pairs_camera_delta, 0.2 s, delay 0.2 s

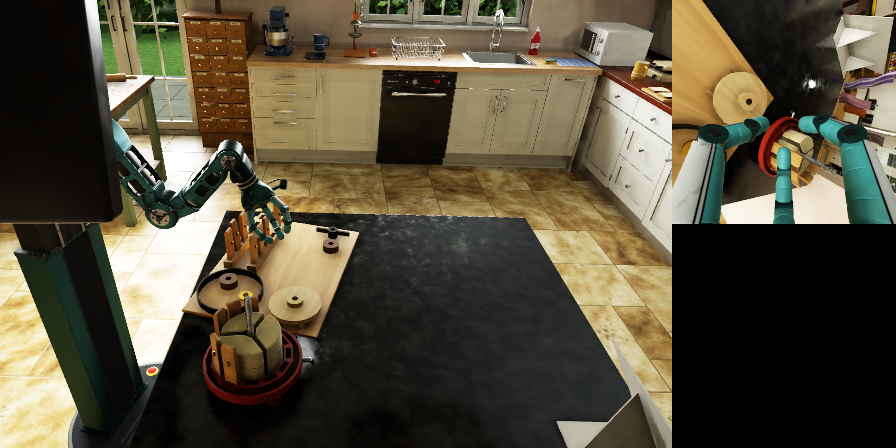R -156 26 1316, 51 86 -9, -3 -9 -100, 41, tips 0 -29 153, 25 15 152, -25 14 153. Base. Camera 952, 2 -85 -53

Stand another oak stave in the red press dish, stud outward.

position x=-69 y=+1 z=+98 rotation rx=+29.7 ry=+23.0 rz=+25.2 thumb thumb_x=+0 thumb_y=-1 thumb_z=+0 index index_x=+0 index_y=+0 index_z=+0 middle middle_x=+0 middle_y=+0 middle_z=+0 | base forward=+0 left=+0 turn_left=+0.0
